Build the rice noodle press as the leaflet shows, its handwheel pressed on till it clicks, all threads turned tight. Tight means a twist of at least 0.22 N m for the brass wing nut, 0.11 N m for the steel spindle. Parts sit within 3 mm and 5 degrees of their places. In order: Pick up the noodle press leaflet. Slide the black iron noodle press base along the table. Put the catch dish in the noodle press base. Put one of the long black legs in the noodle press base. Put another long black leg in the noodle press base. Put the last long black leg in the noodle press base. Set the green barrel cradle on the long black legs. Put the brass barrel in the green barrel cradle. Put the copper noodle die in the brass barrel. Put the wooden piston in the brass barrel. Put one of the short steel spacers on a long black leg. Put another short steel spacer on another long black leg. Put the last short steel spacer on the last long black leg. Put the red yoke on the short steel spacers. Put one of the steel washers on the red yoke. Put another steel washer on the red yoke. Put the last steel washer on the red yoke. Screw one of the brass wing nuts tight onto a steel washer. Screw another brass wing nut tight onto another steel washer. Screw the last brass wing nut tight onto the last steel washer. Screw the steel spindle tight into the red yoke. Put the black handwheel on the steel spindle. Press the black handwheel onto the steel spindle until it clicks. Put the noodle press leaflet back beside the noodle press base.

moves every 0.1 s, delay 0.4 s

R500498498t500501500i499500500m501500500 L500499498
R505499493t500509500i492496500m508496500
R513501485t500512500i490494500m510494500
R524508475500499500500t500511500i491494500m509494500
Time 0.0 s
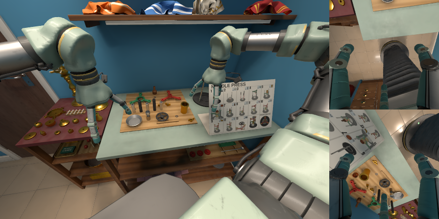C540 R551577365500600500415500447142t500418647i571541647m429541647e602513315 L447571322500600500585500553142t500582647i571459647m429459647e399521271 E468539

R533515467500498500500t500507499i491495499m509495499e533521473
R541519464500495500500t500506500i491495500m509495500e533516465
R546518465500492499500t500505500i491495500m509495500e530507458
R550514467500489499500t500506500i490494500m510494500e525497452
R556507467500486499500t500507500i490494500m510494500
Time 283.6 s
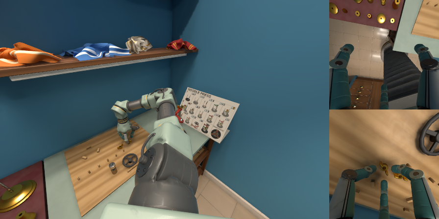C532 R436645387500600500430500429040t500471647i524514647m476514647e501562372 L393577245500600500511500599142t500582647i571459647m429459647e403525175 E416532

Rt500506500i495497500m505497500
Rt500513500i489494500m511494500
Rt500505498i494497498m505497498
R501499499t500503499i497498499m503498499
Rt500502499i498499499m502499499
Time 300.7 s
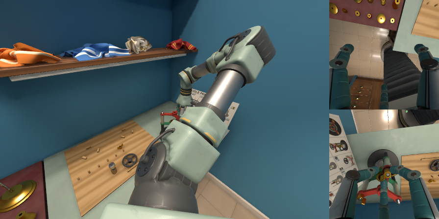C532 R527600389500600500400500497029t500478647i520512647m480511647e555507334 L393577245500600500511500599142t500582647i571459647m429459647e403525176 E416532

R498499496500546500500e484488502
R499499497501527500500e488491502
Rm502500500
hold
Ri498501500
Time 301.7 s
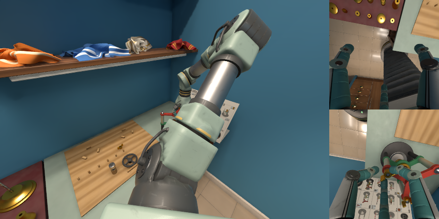C532 R526600387500600500457500590029t500478647i520511646m481511647e548500334 L393577245500600500511500599142t500582647i571459647m429459647e403525176 E416532

R505485504500435500500i501500500m499500500e523519497
R504490504500430500500i501499500e523522500
R502495504500428500500e516520504
R500498504500428500500e508514506
R498499504500428500500i501500500e504512506
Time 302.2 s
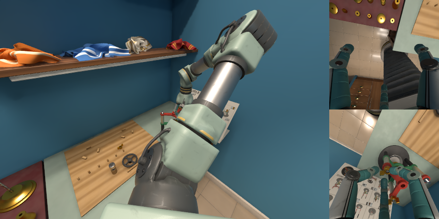C532 R527596388500600500423500564027t500478647i518512647m482511646e550500332 L393577245500600500511500599142t500582647i571459647m429459647e403525176 E416532

R497499502500427500500e503510505
R497499501500427500500
R498498500500427500500
R499498500500428500500
R499499499500428500500
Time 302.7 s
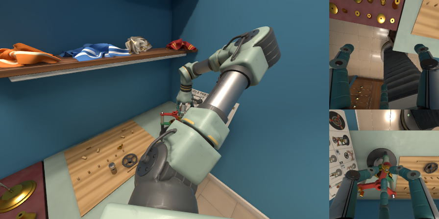C532 R527595390500600500406500466028t500478647i519511647m481511647e557508332 L393577245500600500511500599142t500582647i571459647m429459647e403525176 E416532

R500499499500427500500e504508503
R500499499500427500500
R501498500500427500500
R501498500500428501500
R501498500500428501500
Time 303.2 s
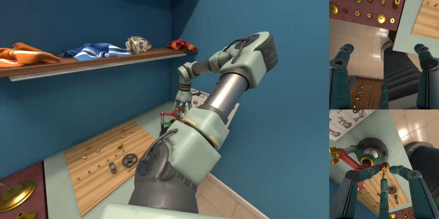C532 R526595390500600500484500401029t500478647i520511647m481511647e558510333 L393577245500600500511500599142t500582647i571459647m429459647e403525176 E416532

R500499500500428501500e503507503
R500499501501427500500
R499499502501427500500
R499499502500427500500
R498499502500427500500
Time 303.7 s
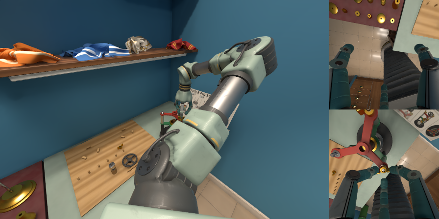C532 R525595391500600499578500437029t500478647i520511647m481511647e560512333 L393577245500600500511500599142t500582647i571459647m429459647e403525176 E416532

R497498501500427500500e499505505
R495498499500428500500
R495498498500433500500
R496499497500446500500
R498502497500462500500
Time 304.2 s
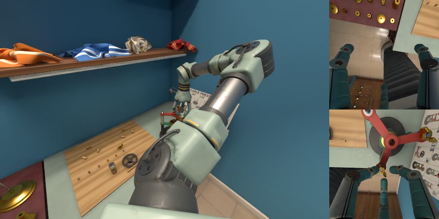C532 R525595392500600500593500537029t500478647i520511647m481511647e560514334 L393577245500600500511500599142t500582647i571459647m429459647e403525176 E416532

R500509498500480500500
R501515498500495500500
R502515500500510500500
R503510500500526500500e502509504
R505504501500545500500e502507502
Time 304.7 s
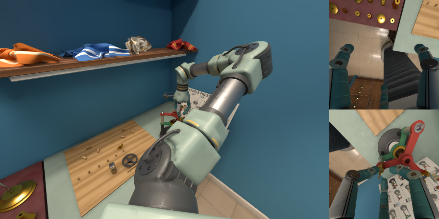C532 R523595392500600500536500593029t500478647i520511647m481511647e560515335 L393577245500600500511500599142t500582647i571459647m429459647e403525176 E416532

R506500500500560500500
R508499500500568500500
R508499499501571500500
R507499497501572500500e502500498
R507499496501572500500
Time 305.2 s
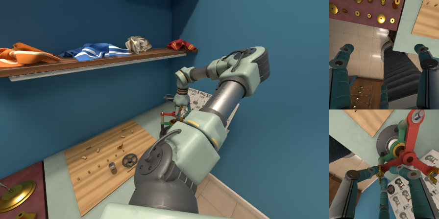C532 R523600392500600500562500579029t500477647i520511647m481511647e561518337 L393577245500600500511500599142t500582647i571459647m429459647e403525176 E416532

R506499495500572500500
R506499494500572500500m498499500
R504499493500572500500e502498497
R503499492500572500500t500500499e503500497
R501499492500572500500
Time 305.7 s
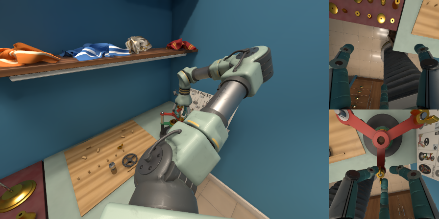C532 R526600392500600500600500498029t500477647i520511647m481512647e562518335 L393577245500600500511500599142t500582647i571459647m429459647e403525176 E416532

R500499492500572500500
R498498493500572500500t500501500m499498500
R497498493500572500500t500499500i499500500e499497499
R496498494500572500500t500504499i494496498m505496498e498498500
R495498495500572500500t500507498i490494496m509494496e498499501
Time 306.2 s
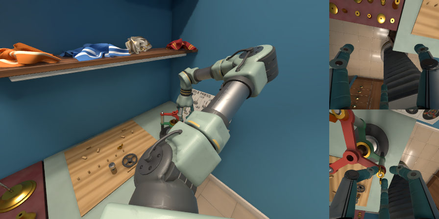C532 R527601389500600500539500408030t500477646i520511647m481512646e563517333 L393577245500600500511500599142t500582647i571459647m429459647e403525176 E416532

R495498497500572500500t500505498i494496497m506496497e496497503
R495499498500572500500t500502500i499499500m502498500e495497504
R494499498500572500500t500502500m499499501e494497505
R494499500500572500500e493498506
R494499501500572500500t500503499m500498500e493498506
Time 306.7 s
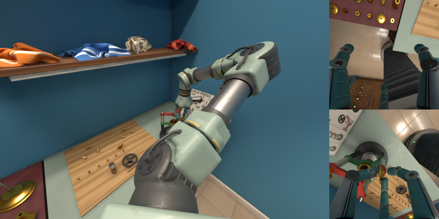C532 R525600387500600500440500420019t500479646i513507644m486509644e563515333 L393577245500600500511500599142t500582647i571459647m429459647e403525176 E416532

R495499503500572500500t500502499m500499500e492498507
R496499504500572500500i501501501m499500501e492498507
R497499504500568500500t500501500m498500501e492498507
R498499504500559500500i502501501e493498506
R499499503501544500500e495499504
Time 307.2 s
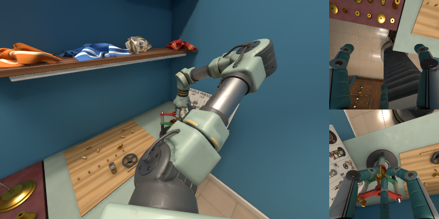C532 R523600387500600500401500512018t500479646i513507645m487509645e561514334 L393577245500600500511500599142t500582647i571459647m429459647e403525176 E416532

R500499502501526500500
Ri501501500m499501500
R501498499
Rm499501500
Rt500499500i504502501m496502501
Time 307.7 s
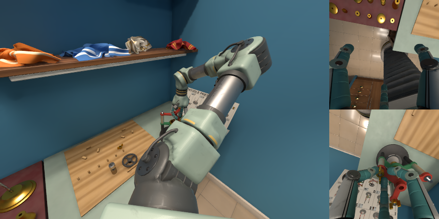C532 R522600389500600500445500583021t500479647i515508646m485509646e558512336 L393577245500600500511500599142t500582647i571459647m429459647e403525176 E416532

R501497498500495500500
R501491497500481500500t500499500
R502485495500464500500
R503482494500447500500
R504485493500437500500e505499494
R505491494500431500500e506503496
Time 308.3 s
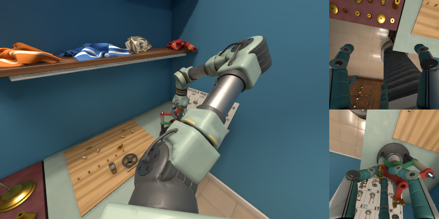C532 R522600389500600500448500586027t500478647i518510646m482511646e558512336 L393577245500600500511500599142t500582647i571459647m429459647e403525176 E416532

R505496496500429500500e507506498
R506498498499429500500e505505500
R505499499499429500500e503505501
R505498500500429500500e502504501
R504499500500428500500e502505501
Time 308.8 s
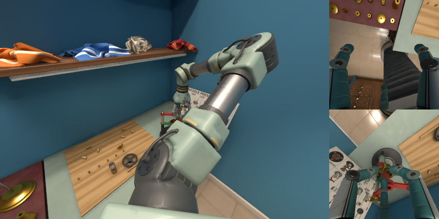C532 R522595388500600500408500540028t500477647i519511647m481511647e560511333 L393577245500600500511500599142t500582647i571459647m429459647e403525176 E416532

R503498500500428500500
R503499500500428500500
R502499500500429500500
R502499500500429500500
R501498500500429500500e502504502
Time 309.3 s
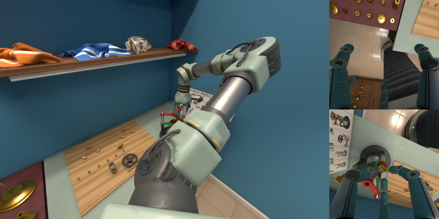C532 R524595387500600500425500434028t500477647i519511647m481511647e562513332 L393577245500600500511500599142t500582647i571459647m429459647e403525176 E416532

R502498499500428500500
R502498498500428501500
R503499498500428500500
R503499498500429500500
R503499498500429500500e502504501
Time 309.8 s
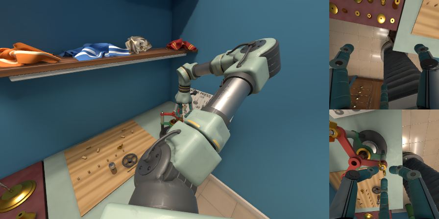C532 R525595388500600500519500402028t500477647i519511647m481511647e562513332 L393577245500600500511500599142t500582647i571459647m429459647e403525176 E416532

R504499499500429500500
R504499500500429501500
R505498501500429500500
R505498501500429500500e500503502
R504498503500428500500e500504503
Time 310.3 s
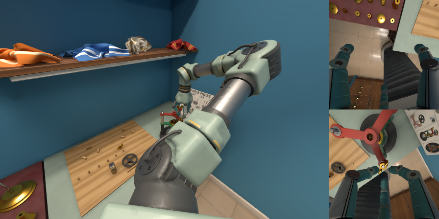C532 R525595388500600500591500458028t500477647i519511647m481511647e563514332 L393577245500600500511500599142t500582647i571459647m429459647e403525176 E416532

R503499504500433500500
R502499504500446500500
R501502502500463500500
R501509500500480500500
R501515499500495500500
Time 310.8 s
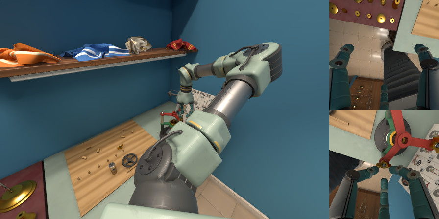C532 R527595388500600500576500564028t500477647i519511647m481511647e564516332 L393577245500600500511500599142t500582647i571459647m429459647e403525176 E416532

R501514498500510500500
R501510496500526500500
R501504495500544500500e503505500
R500501493500558500500
R498499493501567500500
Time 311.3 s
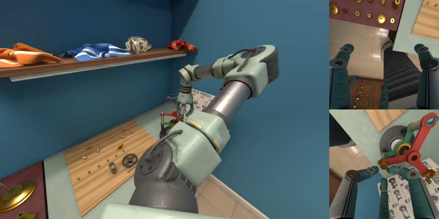C532 R527598390500600500533500594028t500477647i519511647m481511647e564517333 L393577245500600500511500599142t500582647i571459647m429459647e403525176 E416532

R497499493501570500500
R496499494501571500500e500501500
R495499495500571500500e500502501
R495499497500570500500e500504503
R494499498500570500500
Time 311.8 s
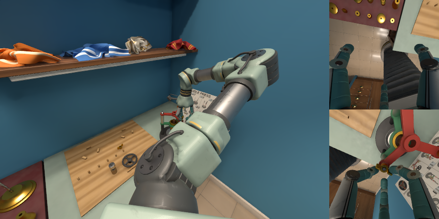C532 R527601388500600500582500558029t500478647i520511647m481511647e565519333 L393577245500600500511500599142t500582647i571459647m429459647e403525176 E416532

R494499499500570500500
R495499500500571500500t500499500
R495499502500571500500e497502505
R496499503501571500500e497503506
R496499504501570500500i499501499e497504506
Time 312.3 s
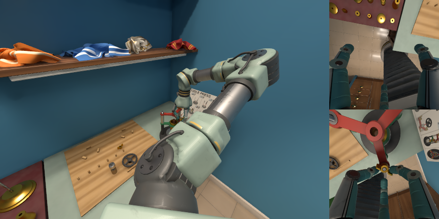C532 R525601387500600500592500460028t500478647i520511647m481511647e565519333 L393577245500600500511500599142t500582647i571459647m429459647e403525176 E416532

R498498504500570500500i498501499e496502506
R499499505500571500500e496503506
R500498505500571500500e497503506
R501499505500571500500t500499501
R502498505500570500500
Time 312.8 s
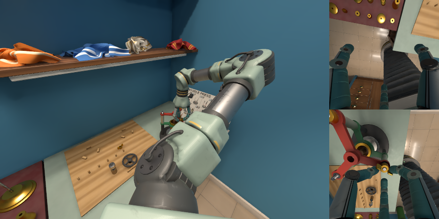C532 R522601388500600500514500401029t500478646i520511647m481511647e564519335 L393577245500600500511500599142t500582647i571459647m429459647e403525176 E416532

R504499505500570500500
R505499504500570500500t500499500i498500500e499504503
R506499503501571500500e501504501
R507499502501571500500e502504500
R508498501500571500500e502503500
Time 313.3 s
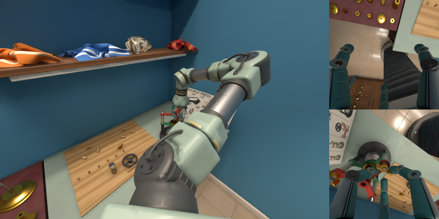C532 R522601390500600500429500429029t500477647i520512646m481511647e563520336 L393577245500600500511500599142t500582647i571459647m429459647e403525175 E416532

R507499499500567500500e502503500
R506499498500557500500
R505499498500543500500t500501500i498500499
R503498498500525500500
hold
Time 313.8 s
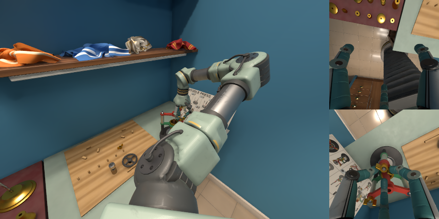C532 R524601392500600500406500534029t500477647i520511647m481511647e563521337 L393577245500600500511500599142t500582647i571459647m429459647e403525176 E416532

hold
hold
R499492499500486500500
R498486500500470500500t500501499
R496482500500452500500i499500500
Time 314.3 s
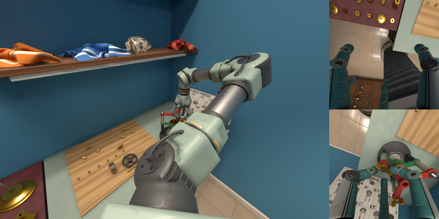C532 R525601392500600500440500580029t500477647i519511646m481511647e564521336 L393577245500600500511500599142t500582647i571459647m429459647e403525176 E416532

R495484499500441501500i501500501e496494500
R495489497500435501500e498498500
R496494495500432501500i501500500e499500501
R497497493500431500500t500499501e500499500
R498499492501431500500
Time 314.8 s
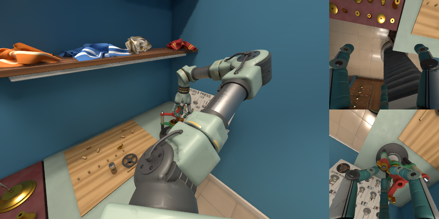C532 R525598392500600500421501561028t500478646i518511646m481511647e563519336 L393577245500600500511500599142t500582647i571459647m429459647e403525176 E416532

R500499492501431500500
R502499492500432500500
R505498492500432500500e502500497
R506498494500432500500
R507499496500431500500
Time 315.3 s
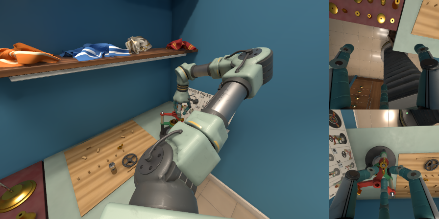C532 R522595390500600500405500469029t500477647i519511646m481511647e563518335 L393577245500600500511500599142t500582647i571459647m429459647e403525176 E416532

R508499497500431500500
R507499499500431500500e501501499
R507498501500431500500e501502500
R506498504500431500500e500503503
R505498506500431500500e498501504
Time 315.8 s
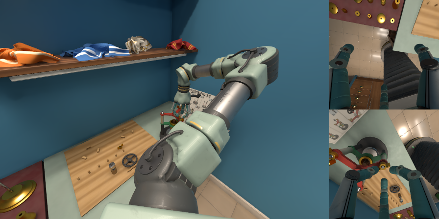C532 R524595388500600500465500406029t500477647i519512646m481511647e564517333 L393577245500600500511500599142t500582647i571459647m429459647e403525176 E416532

R503499507500431500500e496502506
R500499506500431500500e495502507
R498499505500431500500
R497498504500434500500
R497499502500445500500
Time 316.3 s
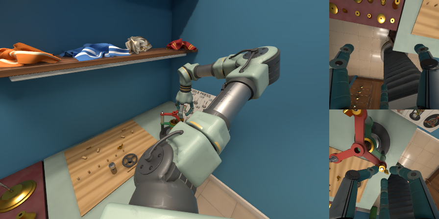C532 R526595389500600500568500426029t500477647i519512646m481511647e564518333 L393577245500600500511500599142t500582647i571459647m429459647e403525176 E416532

R497500500500459501500
R498507499500476501500
R500514499500491501500
R502515499500506500500
R503511498500520500500e502510504
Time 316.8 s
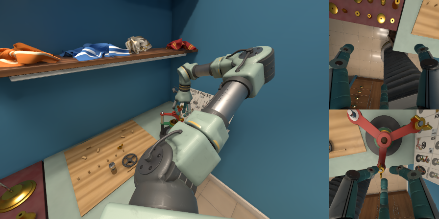C532 R525595392501600500599499514029t500477647i519512646m481511647e562517335 L393577245500600500511500599142t500582647i571459647m429459647e403525176 E416532

R504505497500538500500e503507501
R505502496500554500500e504505499
R506499495500565500500e504503498
R506499494500570500500m498499500
R504499493500571500500t500501499
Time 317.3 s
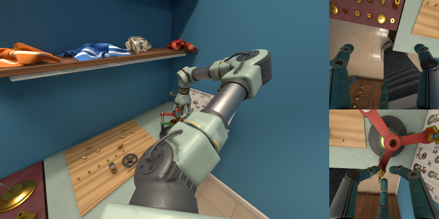C532 R525600392500600500597500526029t500477647i519512646m481511647e563520336 L393577245500600500511500599142t500582647i571459647m429459647e403525176 E416532

R503499492500571500500
R501499492500570500500m498498500e503501497
R500499492500570500500e503503498
R499499493500570500500m497498501e503504499
R498498493500570499500e502503500
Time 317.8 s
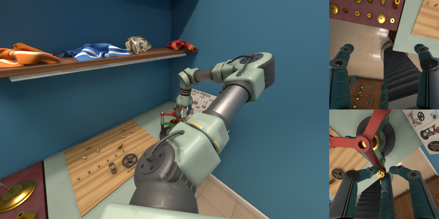C532 R527601390500600500581500442029t500477647i519512646m482512646e565521334 L393577245500600500511500599142t500582647i571459647m429459647e403525176 E416532

R497498494500571499500m498498501
R495499495500571500500
R495499496500571500500t500502500m499497500
R495499497500570500500e499505504
R495499499500570500500m500497499e499506505
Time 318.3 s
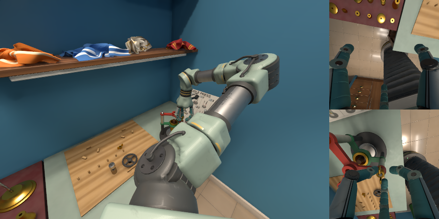C532 R526601388500600500493500400030t500477646i519512646m480512647e566522333 L393577245500600500511500599142t500582647i571459647m429459647e403525176 E416532

R494499500500570500500e499508506
R495499501500571500500e498506506
R495499502500571500500m501498499e497506507
R496499504500571500500e497506507
R497498504500569500500e498507507
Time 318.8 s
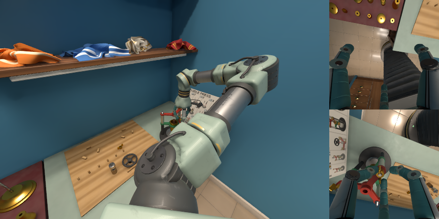C532 R524601386500600500416500445030t500477647i519512646m479511647e567523333 L393577245500600500511500599142t500582647i571459647m429459647e403525176 E416532

R499498504500560500500
R499498503501548500500
R500499501501530500500m501499500
Rt500501499
R501499499500505500500
